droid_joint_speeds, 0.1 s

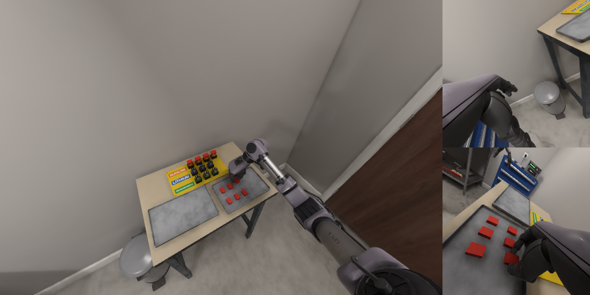R joints 24 36 83 70 -93 -63, 514 -416 32, 0 1 -100, 41 91 0, 7, tips 14 30 124, 22 60 125, 5 44 68, -11 40 61, -27 37 55. L joints -5 12 133 9 -90 8, 414 301 58, 0 0 -100, -100 0 0, 96, tips 15 12 123, 26 -105 124, 5 -106 125, -16 -106 122, -40 -102 103. Torso joints 455. Base. Head -41 45. Camera 221 -54 722, 53 -47 -70, -66 -75 0

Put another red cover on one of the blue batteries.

[-0.03, -0.05, 0.25, -0.37, 0.43, 0.98, 1.00, 0.000, 0.000, 0.000, 0.000, 0.000, 0.000, 0.000, 0.000, 0.000, 0.000, 0.000, 0.000, 0.000, 0.000, 0.000, 0.00, -0.01, 0.00, 0.00, 0.00, 0.00, 0.00, 0.000, 0.000, 0.000, 0.000, 0.000, 0.000, 0.000, 0.000, 0.000, 0.000, 0.000, 0.000, 0.000, 0.000, 0.000, 0.000, 0.000, 0.000, 0.00, 0.00, 0.00]
